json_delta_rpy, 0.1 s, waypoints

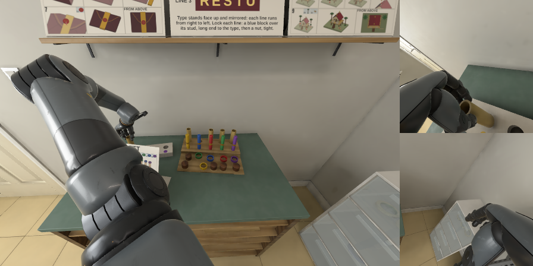R 543 -205 431, 0 0 -100, 100 0 0, 96, tips 17 -13 122, 29 106 123, 6 107 125, -18 107 121. L 152 805 141, -3 -1 -100, 40 -92 0, 22, tips 17 -28 123, 25 -66 124, 6 -67 124, -14 -43 56. Base. Head 52 37. Camera 104 68 636, 49 63 -60, 79 -62 0

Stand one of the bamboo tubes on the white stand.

{"right": {"position": {"x": 0.2, "y": 0.1, "z": -0.1}}, "left": {"position": {"x": 0.1, "y": 0.2, "z": -10.4}, "rotation": {"roll": 0.5, "pitch": -0.4, "yaw": 0.0}, "grip": 0.09, "thumb": {"thumb_x": 4.4, "thumb_y": -31.0, "thumb_z": -12.1}, "index": {"index_x": -1.0, "index_y": 15.0, "index_z": -5.0}, "middle": {"middle_x": 0.0, "middle_y": 16.9, "middle_z": -7.0}, "ring": {"ring_x": 0.2, "ring_y": 1.1, "ring_z": 0.8}}, "base": {"forward": 1.1, "left": 0.0, "turn_left": 0.0}, "head": {"pan": -0.5, "tilt": -0.1}}
